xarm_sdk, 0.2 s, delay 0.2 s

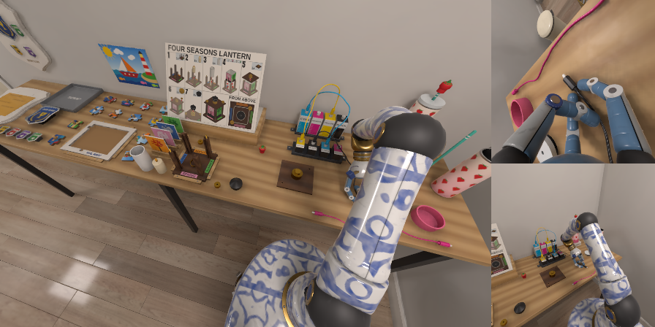R 419 -154 18, -61 -26 -75, 68 31 -66, 25, tips 0 29 102, 15 8 146, -14 7 146. Base. Camera 12 171 630, 59 16 -79, 27 -96 0
arm.set_servo_cartesian([419.0, -154.0, 17.6, -138.4, -0.3, 113.9])
arm.set_gripper_position(151)
arm.move_thumb(0.0, 28.9, 102.2)
arm.move_index(14.8, 7.9, 145.7)
arm.move_middle(-14.4, 7.4, 146.0)
base.move(0.0, 0.0, 0.0)

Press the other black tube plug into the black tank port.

arm.set_servo_cartesian([419.0, -153.7, 16.8, -138.4, -0.4, 113.9])
arm.set_gripper_position(53)
arm.move_index(-6.6, -3.8, 133.8)
arm.move_middle(10.8, -5.9, 129.6)
